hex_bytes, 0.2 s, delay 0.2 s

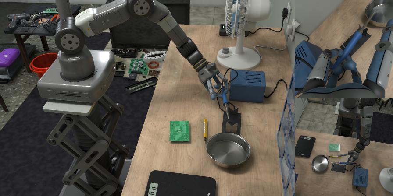R 245 808 1021, 58 62 -53, -69 72 10, 11, tips 0 -11 122, 100 0 104, 0 13 125, 17 0 79. Camera 902, -4 62 78, 100 7 0

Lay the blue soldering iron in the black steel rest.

7CB7B289481C878868FFF800800800800800800800800800800800800
